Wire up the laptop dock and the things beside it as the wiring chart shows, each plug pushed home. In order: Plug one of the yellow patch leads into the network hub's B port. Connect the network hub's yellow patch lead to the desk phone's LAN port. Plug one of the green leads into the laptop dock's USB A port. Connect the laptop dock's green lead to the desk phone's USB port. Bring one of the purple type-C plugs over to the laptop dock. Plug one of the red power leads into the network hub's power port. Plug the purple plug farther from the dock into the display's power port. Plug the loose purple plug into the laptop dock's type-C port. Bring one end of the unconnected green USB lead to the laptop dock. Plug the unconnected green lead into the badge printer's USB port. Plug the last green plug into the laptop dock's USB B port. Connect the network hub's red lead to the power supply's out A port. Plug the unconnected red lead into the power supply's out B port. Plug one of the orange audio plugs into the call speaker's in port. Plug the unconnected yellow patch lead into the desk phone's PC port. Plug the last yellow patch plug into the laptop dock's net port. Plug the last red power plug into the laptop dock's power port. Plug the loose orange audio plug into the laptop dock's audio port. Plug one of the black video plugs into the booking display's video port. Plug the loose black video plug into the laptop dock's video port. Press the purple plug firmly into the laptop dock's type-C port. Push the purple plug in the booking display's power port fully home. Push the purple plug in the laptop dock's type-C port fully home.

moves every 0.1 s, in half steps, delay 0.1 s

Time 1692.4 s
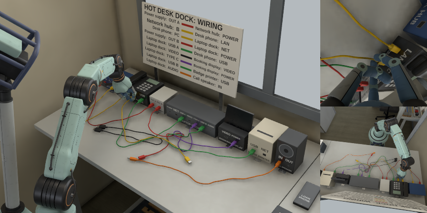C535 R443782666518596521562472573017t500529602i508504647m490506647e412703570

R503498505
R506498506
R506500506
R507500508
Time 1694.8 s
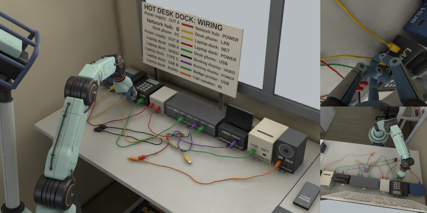C535 R444782666517596521562473573014t500529602i508501645m491502645e412704571

Ri499505502m500504501
Ri499507503m500507503
Rm500505502
Ri503505501m498504501
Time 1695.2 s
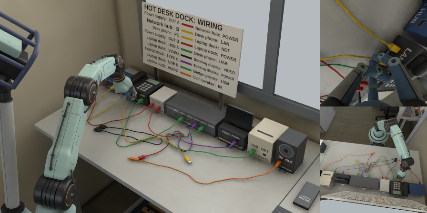C535 R443782666518596521562472573014t500528602i507501646m492503646e412704570

Ri509508501m492506501
Ri509508501m492506500
Rm494504500
hold
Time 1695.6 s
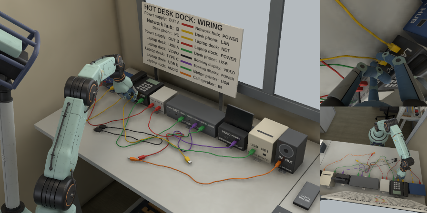C535 R443782666518596521562472573026t500529602i515508647m485508646e412704570

hold
hold
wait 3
R494486494
R489470485
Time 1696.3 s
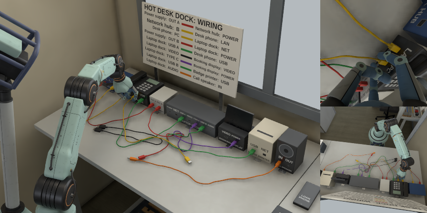C535 R443782666518596521562473573028t500529602i517510647m483510647e412704570

R476452470
R463442457
R458446448
R460458451
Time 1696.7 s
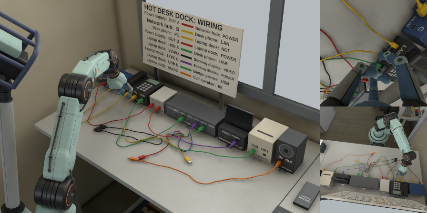C535 R437771659518596522562472573028t500528602i517510647m483510647e409696563

R470474464
R483486480
R492494491
R498498497
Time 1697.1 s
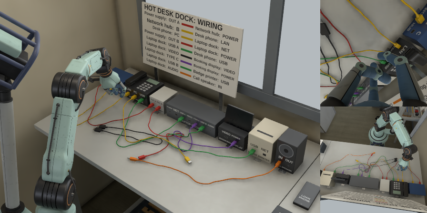C535 R431766652518596522562472573029t500529602i517510647m483510647e407690554

hold
hold
hold
B500496500
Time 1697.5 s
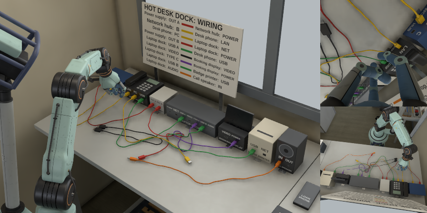C535 R431766652518596521562472573028t500529602i517510647m483510647e406689554

B500490500
B500483500
B501476499
B501471499
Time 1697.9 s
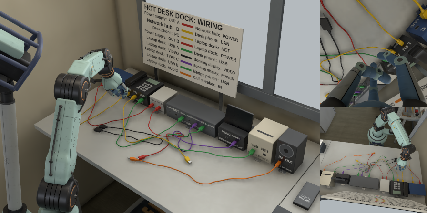C535 R435766648518596521562472573028t500528602i517510647m483510647e410689552

B501469499
B500468499
B500468499
B501470500
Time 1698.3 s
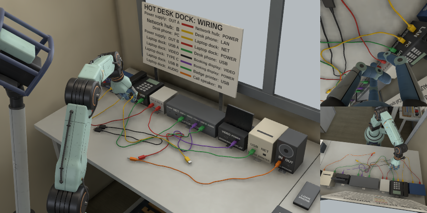C535 R447766639518596521562472573029t500529602i517510647m483510647e420689543

B501474500
B501479499
B500485499
B500492500
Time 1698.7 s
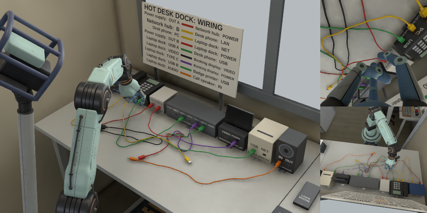C535 R456766632518596521563472573028t500528602i517510647m483510647e430689536

hold
hold
hold
hold
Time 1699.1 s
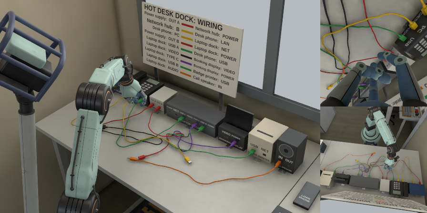C535 R456766632518596521562472573029t500529602i517510647m483510647e431689534

hold
R511500487500502500500
R526500469500508500500
R545500446500524500500
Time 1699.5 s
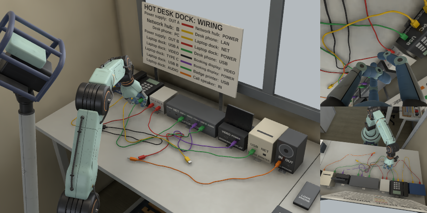C535 R458766630518596521563472572028t500528602i517510647m483510647e431689534

R558500429498542501500
R560500424498556501500
R559502426498566501500
R560504428499572503500
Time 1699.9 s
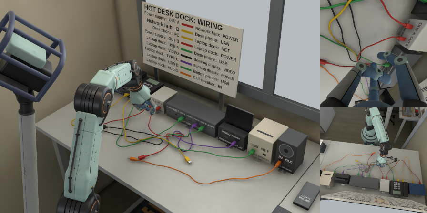C535 R470766614523596513585473546029t500529602i517510647m483510647e433685526

R557504432499574503500
R554506434498574501500
R555508436498576501500
R555508436499576503500
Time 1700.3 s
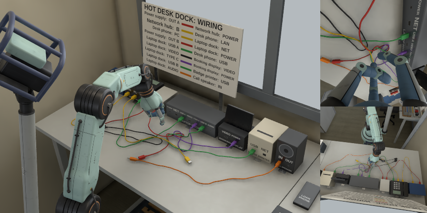C535 R483767598525597499597475494029t500529602i517510647m483510647e434684522

R556510433499576503500
R557514432498574501500
R559516431498570501500
R562522427500566500500
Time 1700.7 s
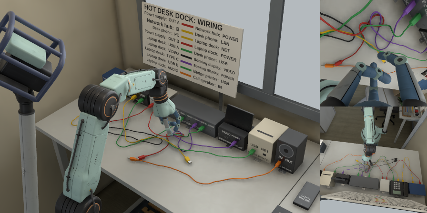C535 R495770583519597486578477442028t500528602i517510647m483510647e438684521

R561530425500558500500
R556540430500542500500
R547546445500524500500
R529540467500510500500
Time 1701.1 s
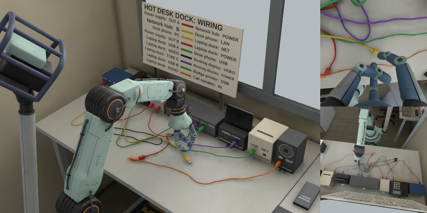C535 R507777567511597481551478417029t500529602i517510647m483510647e443686521

R512530484
R502514496499500498500
hold
R500500500
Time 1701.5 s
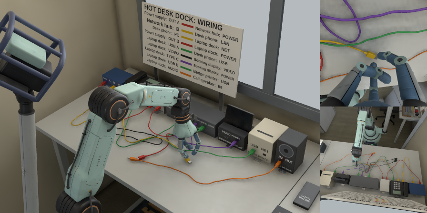C535 R510783564511597480548477415028t500528602i517510647m483510647e446687521

hold
Ri501501500m499501500
hold
Ri501501500m499501500
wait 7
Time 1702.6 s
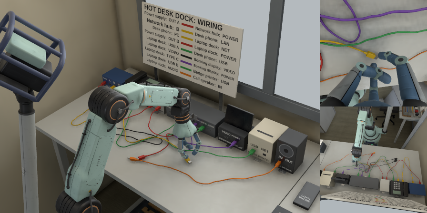C535 R510783564511597480549477416030t500529602i518511647m482511647e446687521

hold
hold
R498504501500502500500
R495506503500504500500
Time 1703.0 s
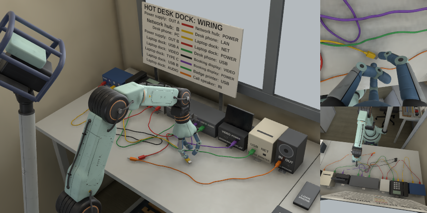C535 R510783564511597480548477415030t500528602i518511647m482511647e446687521

R493508504
R493508504500502500500
R494508506500504500500
R494508506500504500500
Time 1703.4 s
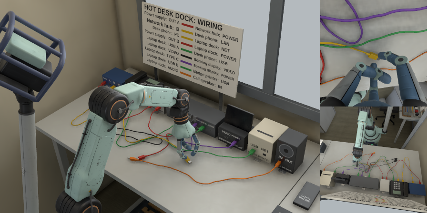C535 R508784565511597480546477414030t500529602i518511647m482511647e446687522

R493506504500504500500
R495506503
R497508502502502499500
R498510501
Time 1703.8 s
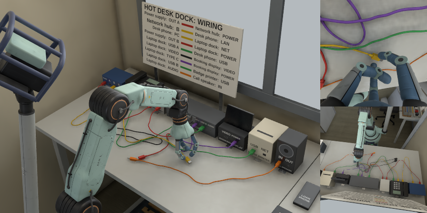C535 R507786566510597480544477413030t500529602i518511647m482511647e446688522

R500510500
R500512500
R500512500
R500512500
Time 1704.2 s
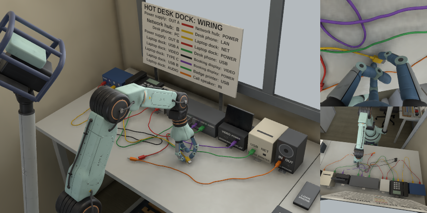C535 R507788566511597480543477413030t500528602i518511647m482511647e446688523

R500510500
R500500500
Ri501500500m499499501
hold
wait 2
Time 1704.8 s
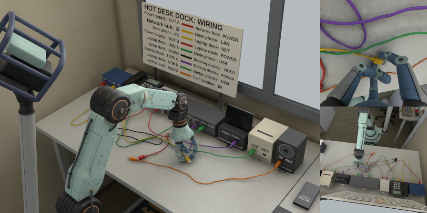C535 R507789566511597480544477413031t500529602i518511647m482511647e447688523

Rm498500500
hold
R500500500
R500498500m498500500
hold
R500498500m501500500
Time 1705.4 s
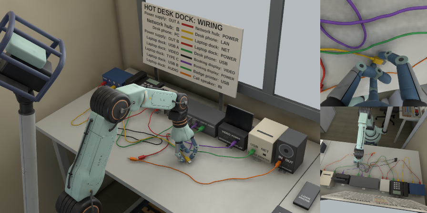C535 R507789566511597480544477413032t500529602i519511647m480510647e447688523

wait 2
Ri497498500m503499500
Ri492495500m508495500
Rm508496500
hold
